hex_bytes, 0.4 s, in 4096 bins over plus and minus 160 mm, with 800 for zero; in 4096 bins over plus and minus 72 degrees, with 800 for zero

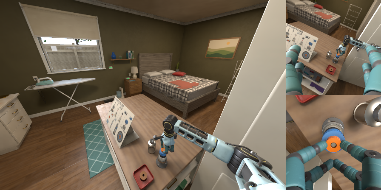R 152 577 416, 0 100 1, -14 -1 99, 20, tips 18 -18 130, 19 19 131, -19 5 126, -19 -5 126. L -305 137 124, 61 27 75, 79 -28 -55, 112, tips 19 66 131, 19 -66 131, -19 -66 131, -19 66 131. Base. Camera 1517, 0 42 91, 100 0 0

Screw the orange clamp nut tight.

83D7618008017F3CB4F42800800800800800800800800800800800800800800800800800800000800800800800800800800800800800800800800800800
